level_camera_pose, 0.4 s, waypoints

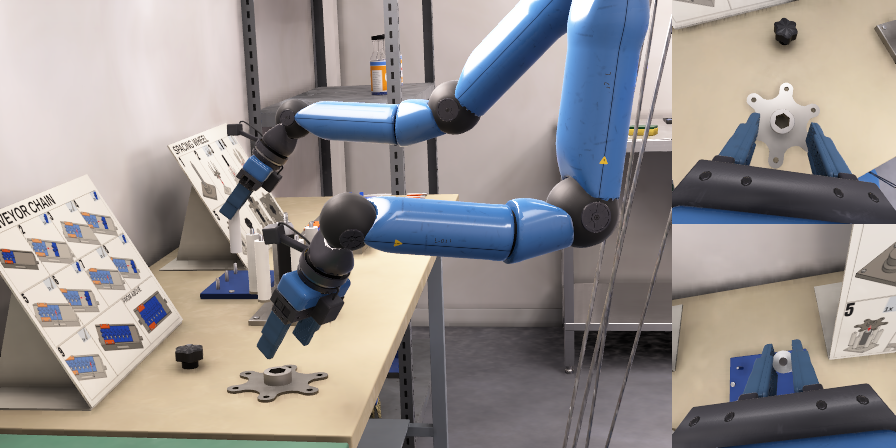R -228 372 2097, -62 78 9, 15 0 99, 22. L -94 448 1455, -43 81 39, 67 0 74, 61. Base. Camera 517, -1 19 98, 100 5 0
R443593774438578509515500599022 L477612614457581539567500574061 B500500500

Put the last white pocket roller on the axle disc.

R459572749437578497495500600010
